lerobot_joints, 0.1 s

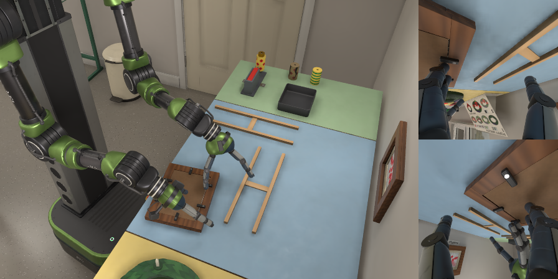R joints -4 1 104 6 -47 -145, 608 -113 819, 34 49 -80, -91 37 -16, 126, tips 0 -75 146, 12 71 148, -12 74 147. L joints -21 6 98 -35 -54 -99, 632 40 816, 49 -34 -80, 73 66 17, 126, tips 0 75 145, 12 -75 146, -12 -74 147. Torso joints 564. Base. Camera 994 -627 1722, -39 60 -69, 84 54 0
{"right_j1.pos": -3.7, "right_j2.pos": 1.2, "right_j3.pos": 104.4, "right_j4.pos": 6.5, "right_j5.pos": -46.5, "right_j6.pos": -145.3, "right_grip.pos": 100, "right_thumb_x.pos": 0.0, "right_thumb_y.pos": -75.0, "right_thumb_z.pos": 145.6, "right_index_x.pos": 11.5, "right_index_y.pos": 71.2, "right_index_z.pos": 147.7, "right_middle_x.pos": -11.5, "right_middle_y.pos": 74.2, "right_middle_z.pos": 146.6, "left_j1.pos": -21.4, "left_j2.pos": 5.8, "left_j3.pos": 98.4, "left_j4.pos": -34.7, "left_j5.pos": -54.4, "left_j6.pos": -98.8, "left_grip.pos": 100, "left_thumb_x.pos": 0.0, "left_thumb_y.pos": 75.5, "left_thumb_z.pos": 145.3, "left_index_x.pos": 11.5, "left_index_y.pos": -74.7, "left_index_z.pos": 146.2, "left_middle_x.pos": -11.5, "left_middle_y.pos": -74.0, "left_middle_z.pos": 146.6, "t1.pos": 564.3, "forward.pos": 0.0, "left.pos": 0.0, "turn_left.pos": 0.0}

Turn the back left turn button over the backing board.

{"right_j1.pos": -2.5, "right_j2.pos": 1.9, "right_j3.pos": 107.8, "right_j4.pos": 7.4, "right_j5.pos": -50.2, "right_j6.pos": -146.5, "right_grip.pos": 100, "right_thumb_x.pos": 0.0, "right_thumb_y.pos": -75.0, "right_thumb_z.pos": 145.7, "right_index_x.pos": 11.5, "right_index_y.pos": 73.2, "right_index_z.pos": 147.2, "right_middle_x.pos": -11.5, "right_middle_y.pos": 74.5, "right_middle_z.pos": 146.6, "left_j1.pos": -21.4, "left_j2.pos": 6.2, "left_j3.pos": 100.9, "left_j4.pos": -33.6, "left_j5.pos": -56.7, "left_j6.pos": -100.7, "left_grip.pos": 100, "left_thumb_x.pos": 0.0, "left_thumb_y.pos": 75.3, "left_thumb_z.pos": 145.6, "left_index_x.pos": 11.5, "left_index_y.pos": -75.4, "left_index_z.pos": 145.9, "left_middle_x.pos": -11.5, "left_middle_y.pos": -74.4, "left_middle_z.pos": 146.3, "t1.pos": 564.5, "forward.pos": 0.0, "left.pos": 0.0, "turn_left.pos": 0.0}
